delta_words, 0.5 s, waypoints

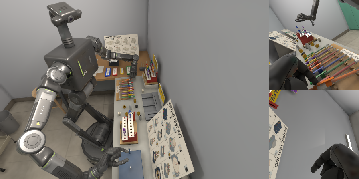R -72 693 287, 99 -16 -4, -3 -42 91, 9, tips 15 30 124, 16 64 125, 6 44 74, -10 41 66, -21 39 60. L -78 880 1139, -19 90 -39, 2 40 92, 3, tips 15 -33 125, 16 -59 126, 6 -44 73, -9 -40 64, -22 -39 58. Base. Camera 928, -3 67 74, 100 4 0

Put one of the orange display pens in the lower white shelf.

R right 0 tipaway 0 open 1t500500500i499500500m500500500r500500500l500500500 L left 10 up 23 near 2 tipaway 9 cw 3 close 2t500499500i500501500m500500500r500500500l500500501 B500500500
